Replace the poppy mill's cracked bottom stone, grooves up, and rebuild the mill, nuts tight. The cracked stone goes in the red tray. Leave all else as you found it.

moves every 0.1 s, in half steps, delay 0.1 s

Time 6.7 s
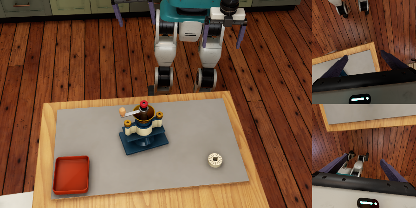C548 R493738571516598508401515508128e435696620 L580749550500600500600500498128e642666590

R500490473490494519500e519476475
R499492478491494514500e514482482
R498492482492496510500e510484489
R499496488496498507500
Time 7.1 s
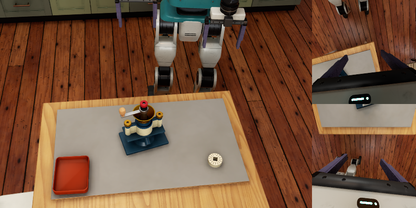C548 R493736565502600501400502502128e439691614 L580749550500600500600500498128e642666590

R501498494
hold
hold
hold
B500500499
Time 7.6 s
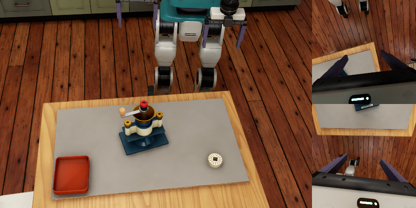C548 R493736564500600500400500502128e440690613 L580749550500600500600500498128e642666590

B502500493
B505500484
B509500475
R498500500 B512500466
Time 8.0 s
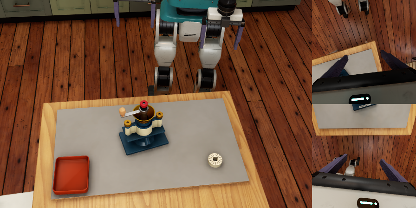C548 R490736565500600500400500505128e439690615 L576749549500600500600500495128e640666587

R498500500 B514499458
L498500500 B517499450
B519499443
B521499437
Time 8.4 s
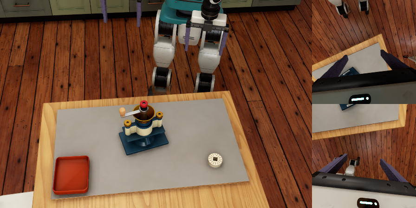C548 R475736570500600500402500519128e432690625 L558749541500600500598500481128e628666572

R498500500 L498500500 B522499432
R499500502 B524498428
L498500500 B525498424
B526498422
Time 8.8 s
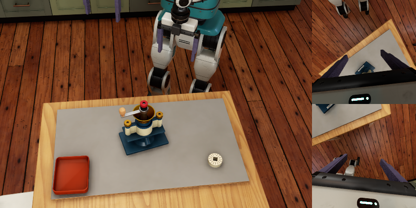C548 R454736581500600500408500540128e425690644 L529749535500600500592500460128e605666550

B526498421
B526498421
B526498422
B525498425
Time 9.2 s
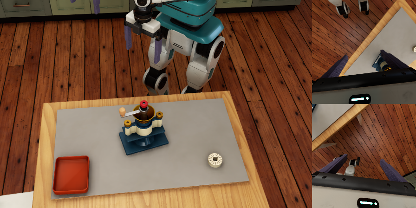C548 R434736599500600500421500561128e420690667 L495749536500600500579500439128e572666532

B524499428
B522499433
B520499438
B518499444
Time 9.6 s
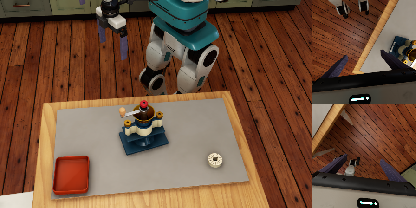C548 R420736618500600500436500577128e422690688 L466749543500600500564500423128e540666523

R500500500 B516499450
L502500500 B514499458
B511500467
B508500476
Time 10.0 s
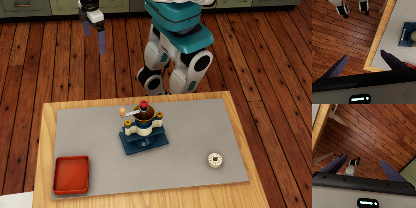C548 R413736633500600500448500585128e426690702 L448749552500600500552500415128e516666521

R501500498 L501498498 B505500485
R501500498 L501498498 B503500494
B502500503
B503500512
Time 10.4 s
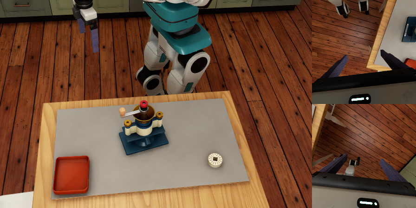C548 R411736636500600500451500587128e427690706 L443749554500600500549500413128e509666521

B506500521
R500500498 L500502498 B510500529
B513500538
L501502498 B515501546
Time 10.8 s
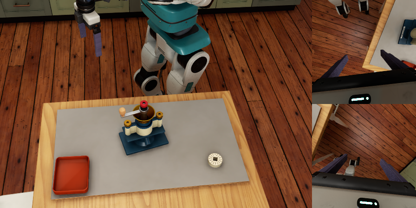C548 R409736625500600500445500583128e420690698 L446749546499600500555500417128e513666518

R500500498 B516501553
B518501559
R500500498 B521501564
B522501569
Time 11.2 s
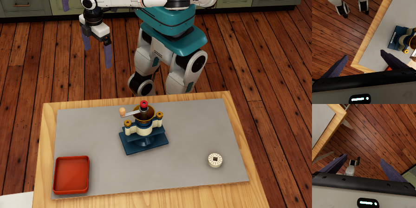C548 R405736598500600500431500573128e405690674 L456749527499600500569500427128e526666511

B523502574
L502500500 B524502577
B525502578
B525502579
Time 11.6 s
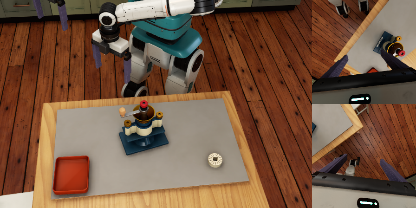C548 R407736562500600500416500555128e390690637 L474749504499600500584500445128e545666505

B525502579
B524502578
B524501576
B523501573
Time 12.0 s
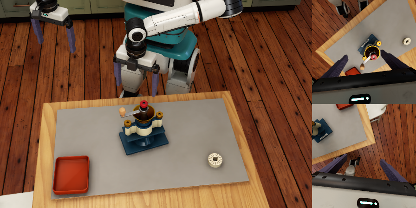C548 R419736525500600500406500533128e384690594 L497749486499600500594500467128e566666504

R500500500 B522501569
B520502564
B518501558
B516501551
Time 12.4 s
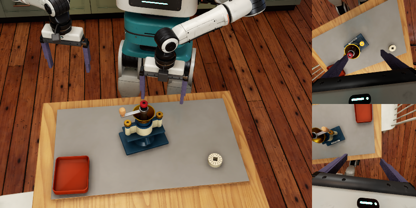C548 R435736497500600501401500512128e387690555 L520749475500600500599500488128e584666507

R499500502 B514501544
B511500536
B508500528
L498498500 B506500519
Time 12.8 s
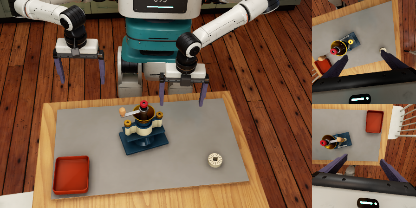C548 R448736482500600500400500500128e394690531 L535749470499600500600501500128e596666511

B504500511
R496500501 L498500500
hold
hold
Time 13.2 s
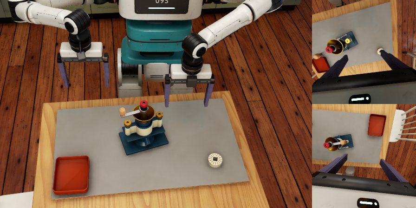C548 R451736479500600500400500497128e396690525 L539749470500600500600500503128e599666512

hold
hold
R502508500504506501460 L492500502500504500460
R505518497510514500460 L481500505500510500460
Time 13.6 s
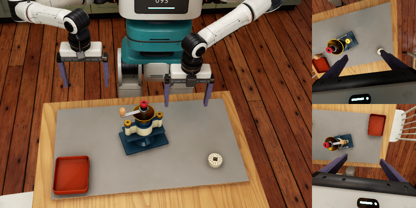C548 R451736479500600501400500497128e396690525 L538749470500600500600500503128e599666512

R511532493518528498460 L464500506500518500460
R519548492526540496460 L446502508500526500460
R528562489535554492460 L427504511500536500460
R534574486542564486460 L413506514500542500460
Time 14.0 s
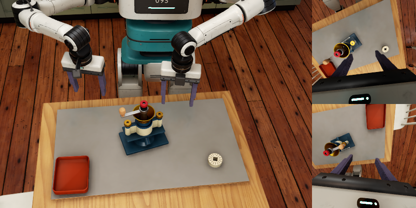C548 R454744478505598517403501522088e400692521 L529749472500600500599500486088e593666510

R539578481543568480460 L409512517500544500460e427512484
R542578478539570474460 L409514517500544500463e427514488
R544576476534570470478 L423514514500538500500e438518490
R541572472527568467500 L441512510500530502500e451516493
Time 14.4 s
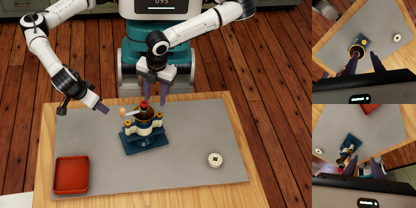C548 R463762473536586537428500569048e405703515 L509752476500600500589500454048e577670507

R535560473519558469500 L461510507500520502500
R527548475515546474500 L477504505498512500500
R520532481508532482500 L490502502
R512518489503520487500
